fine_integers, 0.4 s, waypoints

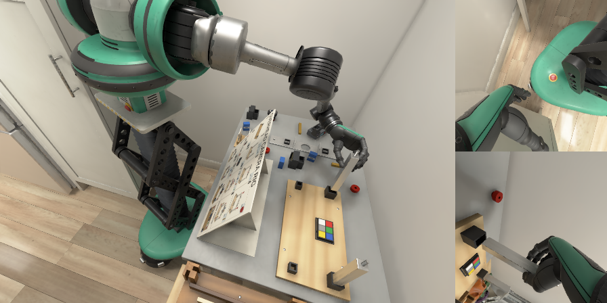R 280 -630 983, -88 -39 -26, 42 -91 -5, 19, tips 15 29 124, 22 62 126, 5 62 125, -13 61 122, -28 59 109. L 70 270 516, -64 5 -76, -74 23 64, 96, tips 15 12 123, 21 -106 124, 4 -106 125, -13 -107 122, -28 -104 102. Base. Camera -311 -604 1484, 54 44 -72, 65 -76 3
28034,-62951,98321,22657,5486,-17593,1853,1455,2860,12420,2196,6214,12553,479,6212,12531,-1271,6090,12163,-2822,5900,10882,6986,27017,51626,15671,-20150,-6324,9600,1507,1206,12306,2110,-10570,12422,397,-10624,12529,-1254,-10687,12156,-2816,-10441,10220,0,0,0

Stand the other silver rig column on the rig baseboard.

28156,-62808,97273,22756,6341,-17387,383,1359,5281,11513,2055,4842,12065,484,5808,12397,-1240,5803,12070,-2804,5676,10818,6980,27030,51624,15672,-20151,-6323,9600,1503,1197,12309,2112,-10565,12424,394,-10618,12530,-1257,-10691,12154,-2816,-10437,10222,-1,0,1
